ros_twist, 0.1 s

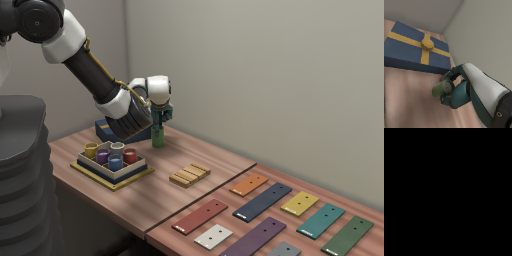R 479 -469 63, 0 0 -100, 99 -15 0, 39, tips 15 20 124, 23 73 125, 6 74 125, -10 40 64, -21 39 57. Base. Camera -1008 -323 758, 89 -16 -42, -18 -98 0

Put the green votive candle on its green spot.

twist: {linear: {x: 0.008, y: 0.001, z: 0.110}, angular: {x: 0.00, y: 0.00, z: 0.00}}
gripper: {position: 0.024}
thumb: {thumb_x: 0.000, thumb_y: 0.000, thumb_z: 0.000}
index: {index_x: 0.007, index_y: -0.013, index_z: -0.002}
middle: {middle_x: 0.000, middle_y: -0.017, middle_z: 0.006}
ring: {ring_x: 0.000, ring_y: -0.001, ring_z: -0.013}
little: {little_x: 0.005, little_y: 0.000, little_z: -0.022}
cmd_vel: {linear: {x: 0.000, y: 0.000}, angular: {z: 0.00}}
